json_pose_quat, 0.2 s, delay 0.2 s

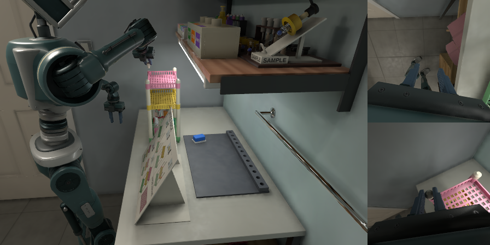R 545 224 393, 51 51 -70, 71 -71 0, 20. L 331 270 62, 0 0 -100, 70 -71 0, 46. Base. Camera -88 -990 670, 53 73 -44, 81 -59 0
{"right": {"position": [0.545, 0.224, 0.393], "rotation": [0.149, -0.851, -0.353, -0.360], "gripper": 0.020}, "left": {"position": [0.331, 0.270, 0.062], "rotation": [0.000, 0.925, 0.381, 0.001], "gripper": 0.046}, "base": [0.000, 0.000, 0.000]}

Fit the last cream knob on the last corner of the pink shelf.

{"right": {"position": [0.546, 0.224, 0.386], "rotation": [0.148, -0.850, -0.353, -0.361], "gripper": 0.000}}
